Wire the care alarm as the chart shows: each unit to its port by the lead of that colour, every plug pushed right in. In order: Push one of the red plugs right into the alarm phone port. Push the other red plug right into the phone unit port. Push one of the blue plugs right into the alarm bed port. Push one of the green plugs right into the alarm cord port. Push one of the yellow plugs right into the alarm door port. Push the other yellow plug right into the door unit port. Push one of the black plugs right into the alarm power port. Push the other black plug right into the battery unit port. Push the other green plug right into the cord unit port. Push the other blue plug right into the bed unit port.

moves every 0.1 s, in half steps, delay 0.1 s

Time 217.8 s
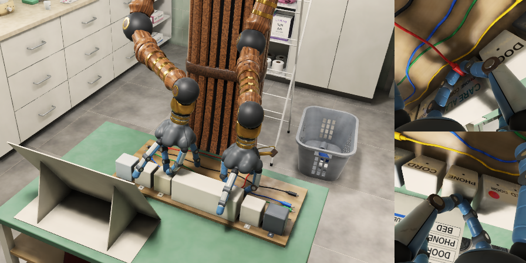C532 R490717536482598489555500417000t500493679i620500675m500507679r380500675e457633637 L547729522493599488589500454006t500512677i640500661m502487678r360500661e562643633

L487498484
L485500484
L485500484
L487498484
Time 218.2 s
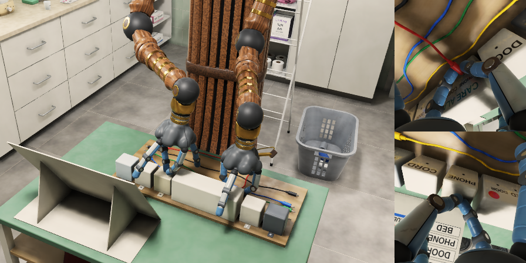C532 R490717536482598489555500417000t500493679i620500675m500507679r380500675e457633636 L546729521494599488589500454005t500512677i640500661m508487677r360500661e560642631

L486500486
L489500489
L491500495
L496500500
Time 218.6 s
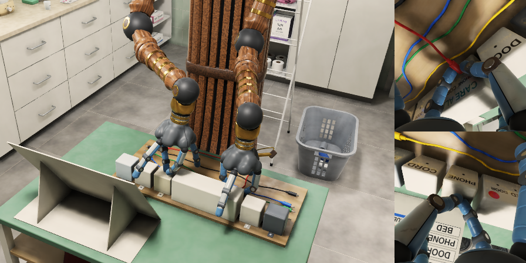C532 R490717536482598489555500417000t500493679i620500675m500507679r380500675e457633636 L546728520494599488589500454005t500512677i640500661m510488677r360500661e560642630

L498500506e500504511
Le497502507
hold
hold
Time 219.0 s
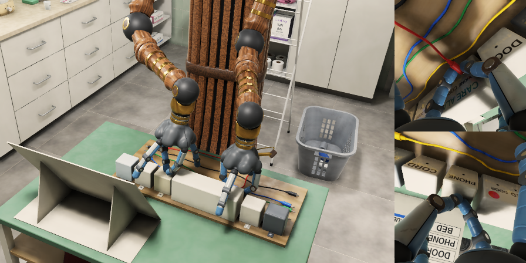C532 R490717536482598489555501417000t500493679i620500675m500507679r380500675e457633636 L546728521493599487589500454005t500513677i640500661m508488677r360500661e560642632

Lt500479486m495533476
Lt500491495m497515492
Lt500501500m500499500
hold
Lt500501499m500498499
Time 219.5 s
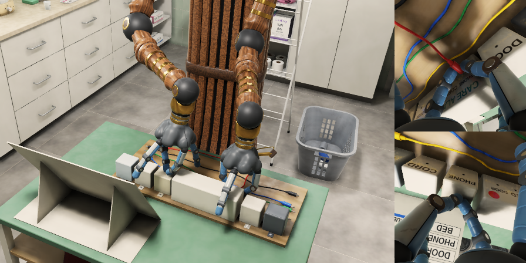C532 R490717536482598489555500417000t500493679i620500675m500507679r380500675e457633637 L546728521493599487589500454009t500515678i640500661m508486678r360500661e560642632

Lt500501499m500498499
Lt500502499m500497499
Lt500502500
L501500503
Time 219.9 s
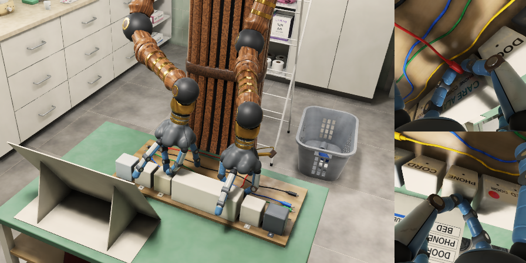C532 R490717536483598489555500417000t500493679i620500675m500507679r380500675e457633637 L545728521493599487588500453014t500517677i640500661m508484677r360500661e560642632

L504500508i502500499m497498501r498500499
L509500516497498501500t500501501i504500498m495498502r496500498
L512502524495498502500t500502501i504500498m494498501
L513502528495498502500t500502501i503500498m495498501r497500499
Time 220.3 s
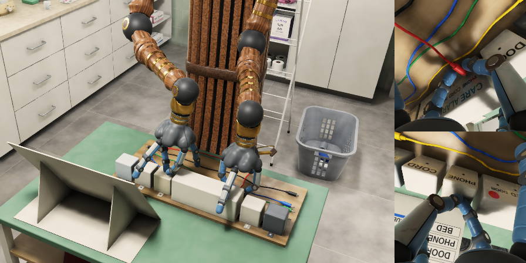C532 R490717536483598489555500417000t500493679i620500675m500507679r380500675e457633637 L546728523493599485589500454018t500518678i644500659m504481678r357500659e563644635

L512502526497498503500
L510500519497498503500r499500500
L505500510
hold
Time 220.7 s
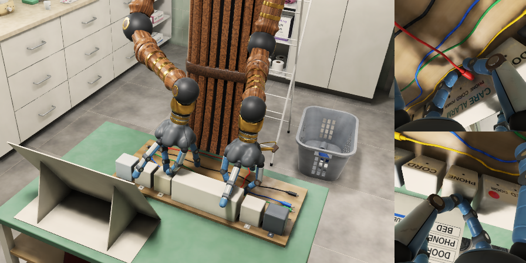C532 R490717536482598489555500417000t500493679i620500675m500507679r380500675e457633637 L549729528492598482590499455020t500520678i645500658m501480679r354500658e573647642

Lr499500499
hold
L502500501r498500498
hold
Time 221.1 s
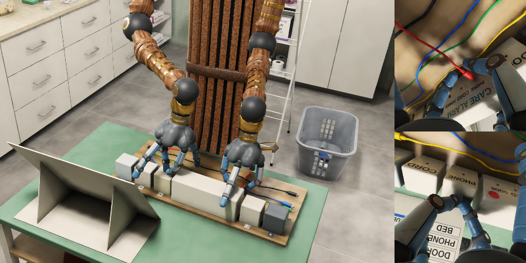C532 R490717536483598489555500417000t500493679i620500675m500507679r380500675e457633637 L549729528491598482590500455020t500520679i645500658m501480679r355500659e574648642

L503502499502498501500
L503502499
hold
L502502501500500500500r498500498
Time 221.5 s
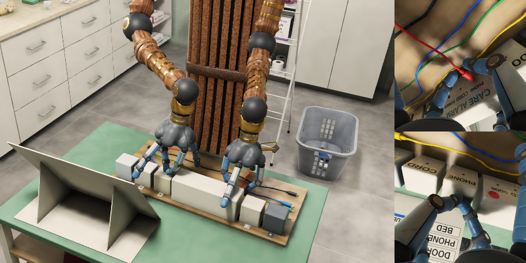C532 R490717536482598489555500417000t500493679i620500675m500507679r380500675e457633637 L549729528491598482590500456020t500520679i645500658m501480679r355500659e574647642

Lr498500497
L500500500t500494500i499500500m499507499r494500495
L500500500t500490500r494501495
Lt500489499i498500501m500507499
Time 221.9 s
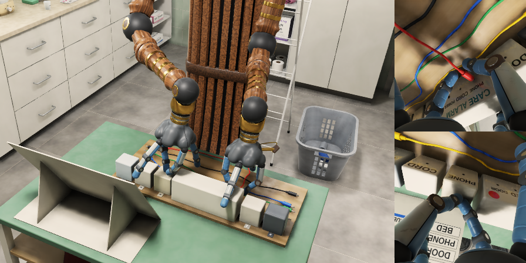C532 R490717536482598489555500417000t500493679i620500675m500507679r380500675e457633637 L549729528491598482590500456015t500517679i644500658m500483679r354500658e574647642

Li496500502m500507499r495501495
Lm500507499r502500501
Lt500495498m500507499
Lt500493496m500507498r502499502
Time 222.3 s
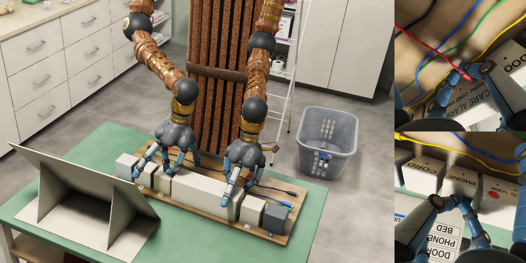C532 R490717536482598489555500417000t500493679i620500675m500507679r380500675e457633637 L549729528491598482590500456003t500510679i639500661m500488679r351500654e574647642

Lt500490495m500508498r504500503
Lt500488493m500511496r505500503
Lt500488492m500514493r503500502
Lt500488492r504500503
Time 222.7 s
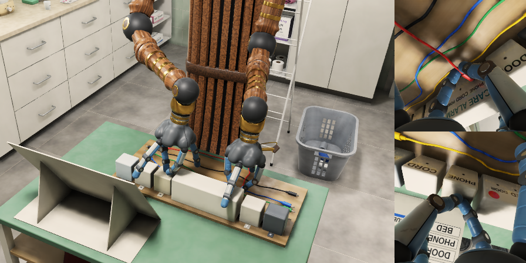C532 R490717536482598489555500417000t500493679i620500675m500507679r380500675e457633637 L549729528491598483590500456001t500509679i639500661m500488681r357500659e574647642

hold
hold
Lt500497499m499501499
L499500497t500496498m499500499
